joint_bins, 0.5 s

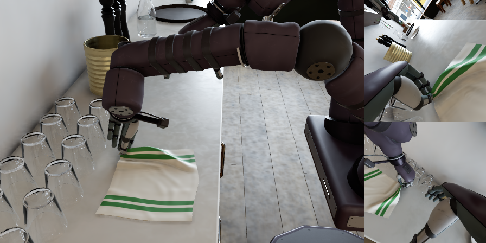R joints -48 18 -5 107 -50 50 68, 551 36 188, 0 0 -100, 100 0 0, 114, tips 15 -24 137, 21 109 141, 4 109 141, -13 110 136, -28 111 118. L joints 2 41 8 68 17 58 -100, 712 154 33, 26 -4 -96, -2 100 -5, 0, tips 15 -32 140, 22 -46 142, 4 -43 141, -13 -43 136, -27 -45 121. Torso joints 449. Camera 485 873 554, 10 -85 -52, -99 -11 0

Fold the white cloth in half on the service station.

128 128 128 128 128 128 128 255 128 128 128 128 128 128 128 128 128 128 128 128 128 128 128 147 124 129 104 122 161 119 1 127 130 128 128 127 128 128 128 128 128 128 128 128 128 128 128
